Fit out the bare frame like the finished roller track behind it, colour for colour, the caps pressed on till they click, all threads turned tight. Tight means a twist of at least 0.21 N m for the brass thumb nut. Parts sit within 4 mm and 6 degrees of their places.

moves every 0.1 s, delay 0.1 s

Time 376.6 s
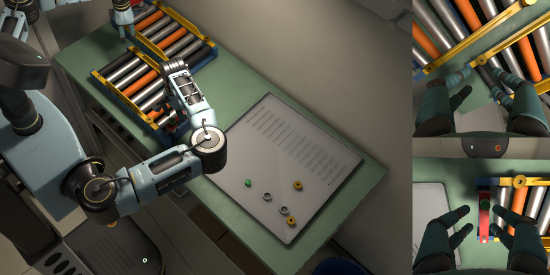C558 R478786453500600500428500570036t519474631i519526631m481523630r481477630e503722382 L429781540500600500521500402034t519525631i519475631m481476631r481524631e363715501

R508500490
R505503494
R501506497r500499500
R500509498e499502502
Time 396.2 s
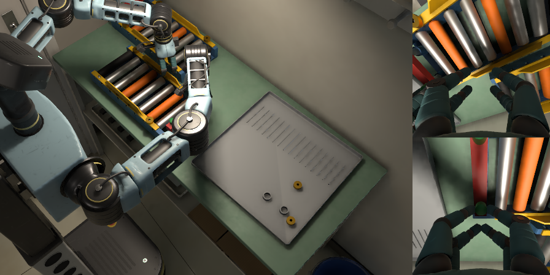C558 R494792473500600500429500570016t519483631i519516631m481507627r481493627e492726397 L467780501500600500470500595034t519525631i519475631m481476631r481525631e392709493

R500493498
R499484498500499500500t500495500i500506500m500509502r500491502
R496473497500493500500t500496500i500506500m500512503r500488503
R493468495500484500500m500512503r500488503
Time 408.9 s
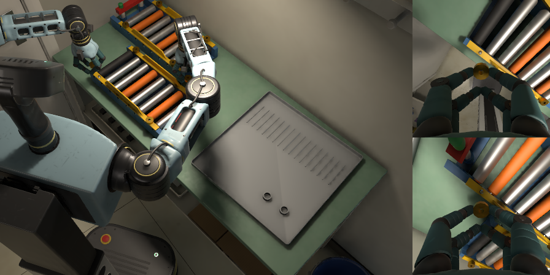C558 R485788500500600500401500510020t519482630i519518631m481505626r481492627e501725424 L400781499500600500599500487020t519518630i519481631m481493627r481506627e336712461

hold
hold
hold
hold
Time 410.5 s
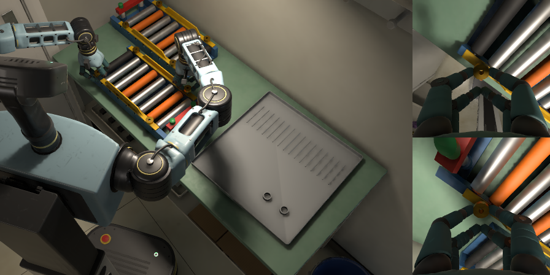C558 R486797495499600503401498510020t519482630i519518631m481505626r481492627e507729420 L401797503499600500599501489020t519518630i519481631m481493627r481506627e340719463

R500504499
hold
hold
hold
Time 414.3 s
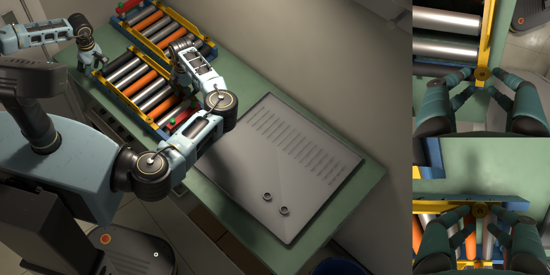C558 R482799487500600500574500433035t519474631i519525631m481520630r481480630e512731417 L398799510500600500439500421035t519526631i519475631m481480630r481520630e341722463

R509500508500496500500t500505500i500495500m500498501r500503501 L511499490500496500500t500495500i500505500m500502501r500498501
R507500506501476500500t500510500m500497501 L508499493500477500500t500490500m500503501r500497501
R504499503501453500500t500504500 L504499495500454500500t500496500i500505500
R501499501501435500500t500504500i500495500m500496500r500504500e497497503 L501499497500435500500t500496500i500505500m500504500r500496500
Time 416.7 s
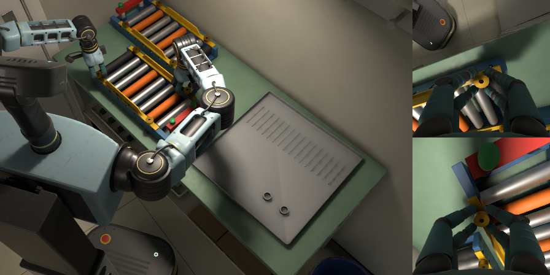C558 R485799490500600500412500453015t519484631i519516631m481516631r481484631e509730418 L402799508500600500450500586009t519513631i519487631m481488631r481513631e344718463

R500499498500422500500t500504500i500496500m500495500r500504500 L500499498500427500500i500504501m500506500
R500499499500422500500t500504500i500496500m500495500r500504500e497499502 L500500499500446500500t500501500i500499500m500506500r500495500
R500500499500425499500t500504500i500496500m500495500r500499500 L500501499500473500500r500495500
R500500499501445499500t500504500i500496500m500495500r500499500 L500501499500510500500r500495500
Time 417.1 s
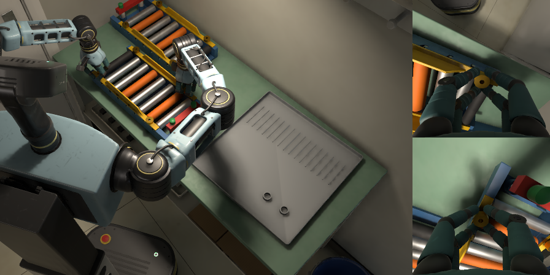C558 R485799490500600500478500402005t519490631i519511631m481510631r481488631e510730418 L402799508500600500405500531007t519513631i519490631m481494632r481509631e345717463

R500501498500472500500t500504500i500496500m500495500 L500500498500542500500t500496498i500505498m500505497r500497498
R501500498500512500500t500504500i500498500 L500499498500564500500t500493498i500511497m500510495r500492496e501502500
R501500499500544500500t500503499i500495498m500494497r500506498e498499501 L500499499500574500500t500492497i500513496m500512494r500490494
R501500499500566500500t500506497i500489495m500489494r500512496 L500499499500577500500t500493497i500512496m500512494r500488494
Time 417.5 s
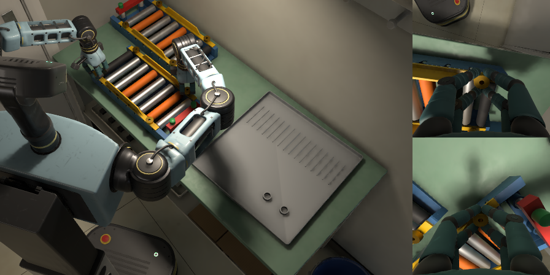C558 R485799490500600500503500400000t519493631i519508631m481507632r481487631e510729418 L402799508500600500426500567002t519510630i519492630m481496631r481508631e344718464

R501500499500576500500t500510495i500483492m500482491r500518493 L500499499500577500500t500493497i500512495m500513493r500487494
R501500499500579500500m500484492 L500499499500577500500t500493497i500513494m500515492r500486493
R501500499500581500500i500486493e498500501 L500498500500577500500t500494497i500513493r500485492
R502499499500581500500 L501498500501578500500t499494497i500514493m500516491r500484492
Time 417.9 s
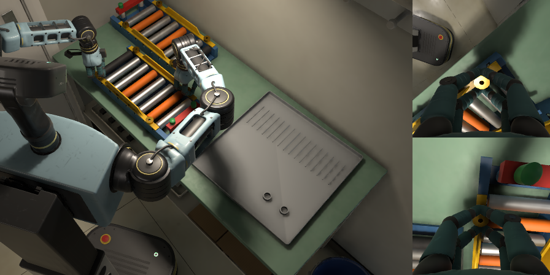C558 R484799490500600500430500428000t519497629i519503629m481502630r481495629e509730418 L401799508500600500501500600000t519506629i519494630m481496631r481507631e344719463

R502499499500581500500 L501498500501578500500
R502499498500581500500 L501498500501578500500
R502499498500581500500e499501500 L501498500500578500500t500501502i500498501m500500501r500501500
R502499498500581500500 L501498500500578500500t500500502
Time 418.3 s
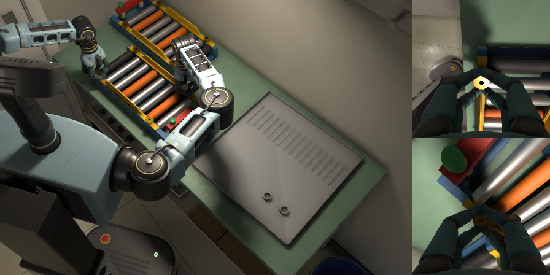C558 R484799490500600500400500509000t520497629i519503629m481502630r481496629e509730418 L401799508500600500576500565000t519506629i519494630m481496631r481507631e343720463

R502499498500581500500i500488494e499497500 L501498499500578500500i500498501
R502499498500581500500m500486493 L501499499500578500500i500501500m500503499e501500501
R501498498500581500500t499507497 L500499499500577500500t500498499i500508497m500509496r500493498
R501499498500581500500 L500499499500577500500t500495497i500514494m500515492r500487494
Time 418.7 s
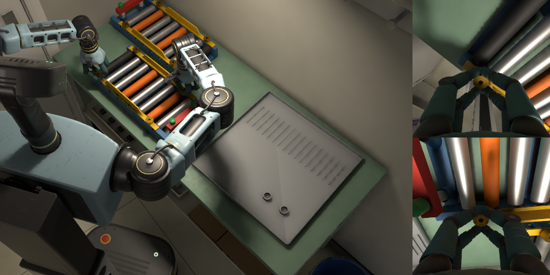C558 R485799490500600500443500582000t520497629i519503629m481503630r481496629e509729419 L401799508500600500599500485000t519506631i519491631m481495632r481509631e343721463

R501499498500581500500 L501499499500578500500t500492496i500517492m500518490r500484492
R501499497500581500500t499507496 L501499499500578500500
R501498497501581500500e500501500 L501498499500578499500i500515492r500484492
R501498497501581500500m500486492 L501498499500578499500
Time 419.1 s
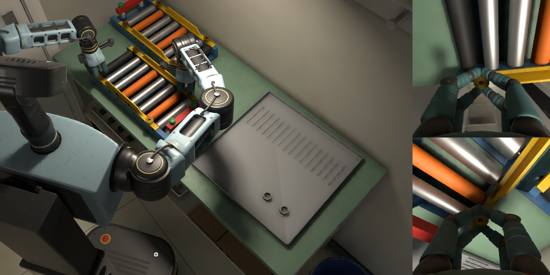C558 R485799490500600500528500596000t520497629i519503629m481502630r481496629e509730418 L401799508499600500554500416000t519505630i519494631m481496631r481508630e343721463

R501498498501581500500 L501498499500578499500
R501498498500581501500e498499502 L501498498500578500500
R501498498500580501500 L501498498500574500500
R500498498500580500500 L501498498500554500500
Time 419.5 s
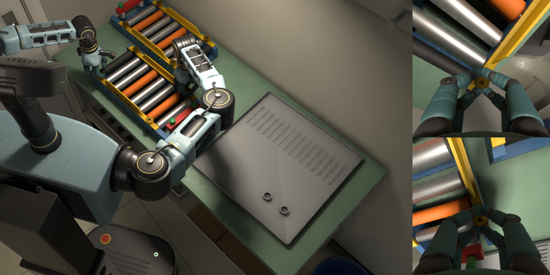C558 R485799490500600500592500539000t520497629i519503629m481502630r481496629e510731418 L401799508500600500472500404000t519505630i519494631m481496631r481508631e342722463

R500498498500580500500 L501498498500531500500
R500498498500580500500
R500498498500576500500r500511495e498500501
R500498499500556500500
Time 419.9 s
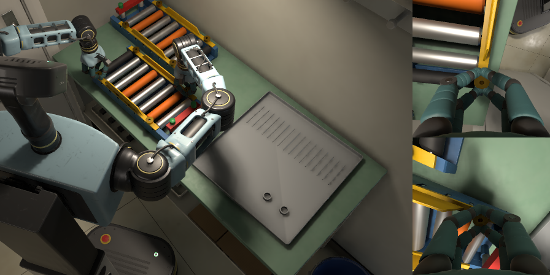C558 R485799490500600500589500455000t520496629i519503629m481501630r481496629e510731418 L401799508500600500439500421000t519505630i519494631m481496631r481508631e342723463

hold
R501498499501514500500
hold
hold
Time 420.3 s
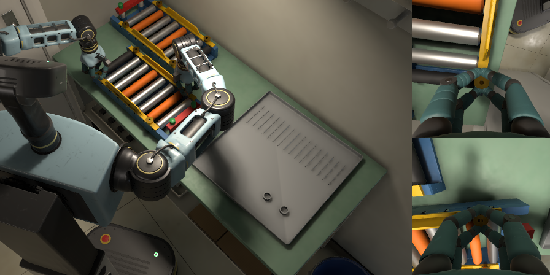C558 R485799490500600500566500425000t520497629i519503629m481501630r481496629e510731418 L401799508500600500439500421000t519505630i519494631m481496631r481508631e343723463

hold
hold
R501497499500499500500t499506497i500490494m500489493r500509495 Lt500494497i500513494m500515492r500486494
Rt499499500i500499498m500499498r500501499 L501497499t500501499i500504497m500504496r500495497
Rt499490501i500510501m500510501r500492501 Lt500508501i500494500m500492499r500505500
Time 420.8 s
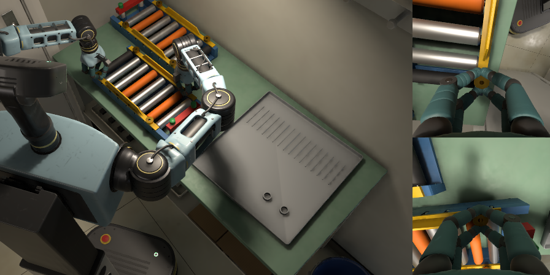C558 R485799490500600500565500424000t520497629i519503629m481501630r481496629e510731418 L401799508500600500439500421000t519505630i519494631m481496631r481508631e343723463

R501497499500495500500t499487502i500513502m500514502r500489502 L501497498501496500500t499510502i500490501m500488500r500508501
R501497499500475500500t499488501i500514502m500515501r500488502 L500497498501477500500m500488501r500508501e503495501
R501499499500451500500t500494501i500508502m500511501r500490502 L500499498500454500500t500505501m500490501
R500500499500433500500t500498500i500503500m500504500r500496500 L500500499500436500500t500502500m500495500r500502500
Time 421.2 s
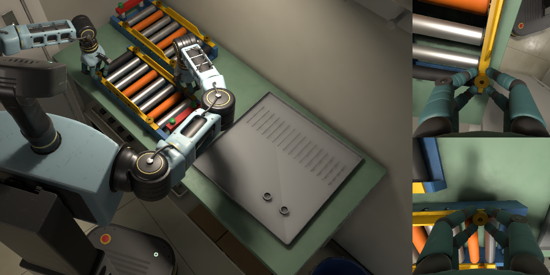C558 R485799490500600500574500433015t519484631i519515631m481515631r481485631e510730418 L402798508500600500449500414013t518515631i519486631m481485631r481515631e343722463

R499500499501424500500m500499500r500499500 L499500499500428500500i500499500m500499500
R499499499501421500500t500501500m500498500r500502500e499499501 L499499499500425500500m500501500
R500499498501420500500 L499499499500424500500
R500499498500420499500 L500499499500424500500
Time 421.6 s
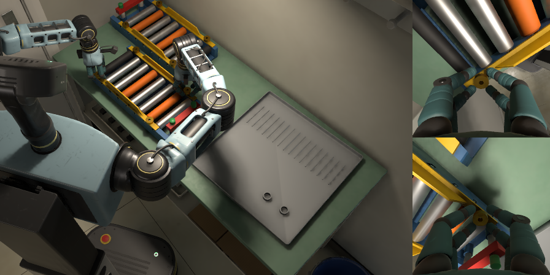C558 R485799490500600500600500508017t519484631i519516631m481516631r481483631e510731418 L402798508500600500523500403016t519516631i519484631m481483631r481516631e343721463

R500499498500420499500 L500499499501424500500e503497501
R500499499500420500500 L500499499501424500500
R500499499500420500500e498499501 L500499499501424500500
R500499499500420500500 L500499498500424500500
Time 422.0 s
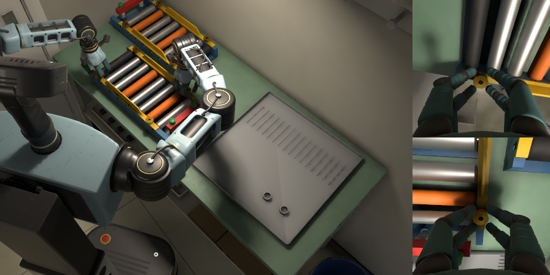C558 R485799490500600500557500582016t519484631i519516631m481516631r481484631e510730418 L402798508500600500588500452016t519516631i519484631m481484631r481516631e343721463

R500499499500420500500 L499499498500423500500
R500499499500420500500e497498503 L499499499500423500500
R500500499500419500500 L499500499500423500500
R500499499500419500500 L500500499500424500500e505498501
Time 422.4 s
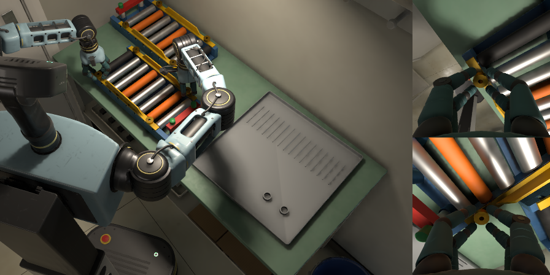C558 R485799490500600500473500596016t519484631i519516631m481516631r481484631e510730418 L402798508500600500594500534016t519516631i519484631m481484631r481516631e343720463

R500499498500419500500 L500499499500424500500
R500499498500420500500 L500499499500424500500
R500499498500420500500e498498502 L500499499500424500500
R499499499500420500500 L500499498500424500500
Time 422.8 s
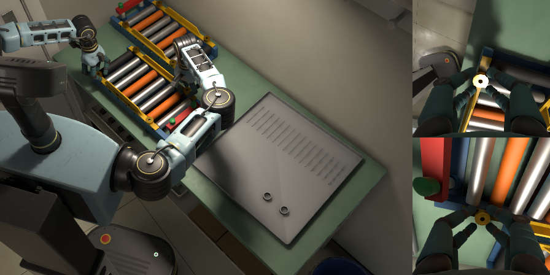C558 R485799490500600500408500540016t519484631i519516631m481516631r481484631e510730418 L402798508500600500538500593016t519516631i519484631m481484631r481516631e344719463

R499499499501420500500 L500499499500424500500t500494500i500506500m500506500r500495500e505496501
R499500499501420500500 L500499499500424500500
R500500498501420500500t500505500i500496500m500495500r500506500 L500499499500424500500t500494500i500506500m500506500r500495500
R500500498500420499500 L500499498500423500500t500494500i500506500m500506500r500494500
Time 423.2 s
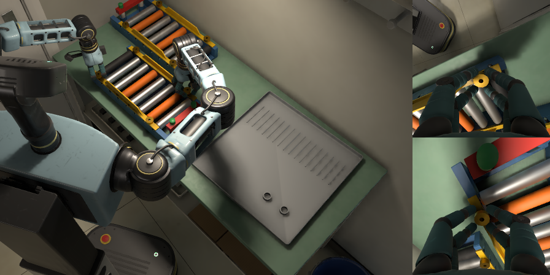C558 R485799490499600500411500455016t519484631i519516631m481516631r481484631e510729418 L402798508500600500457500590007t519511631i519489631m481488631r481512631e344718463

R500499499500420499500t500505500i500496500m500495500r500506500 L500499499500427500500t500494500i500503500m500506500r500495500
R500499499500420499500t500505500i500496500m500499500r500506500e497498503 L501500499500447500500t500499500i500500499m500506500r500494500
R500499499500423500500t500505500i500496500r500501500 L501501499500473500500t500497498i500504498m500503498r500497498
R501500498500444500500t500505500i500496500m500501500r500501499 L501500499500511500500t500492496i500511495m500510495r500491495e503500500
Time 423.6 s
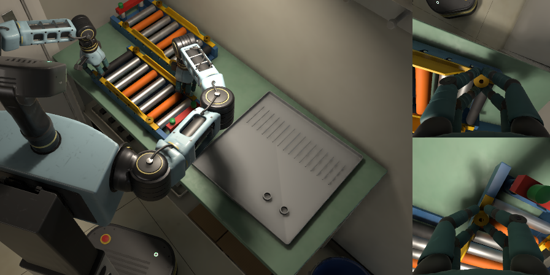C558 R485799490500600500478500402004t519491631i519512631m481511631r481490632e509729418 L401798508500600500408500539001t519509632i519492631m481493632r481507632e344717463

R501501498500472500500t500504500i500496500 L500500499500543500500t500487494i500517493m500515492r500485492
R501500499501511500500i500496500 L500499499500564500500t500487494i500517492m500516491r500484492
R500500499500544500500i500495500 L500499499500573500500t499490496i500515493m500512494
R500500499500566500500t500503498i500496498m500495498r500505498e498501500 L500499499501577500500
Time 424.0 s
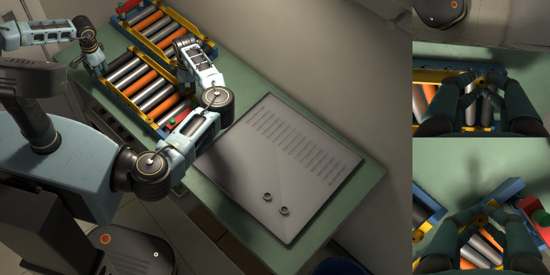C558 R485799490500600500504500400000t519494632i519508631m481512631r481489631e510729418 L401799508500600500432500573000t520502629i519496630m481498629r481504630e344717463

R500500498500576500500t500507497i500491496m500489496r500511496 L501499499501578500500
R501500498500579500500t500511494i500485492m500484493r500516493 L501499499501578500500
R501500498500580500500t500512494i500485492m500485493r500515493e499499500 L501499499500578500500
R501500498500580500500m500487494 L501499499500578500500
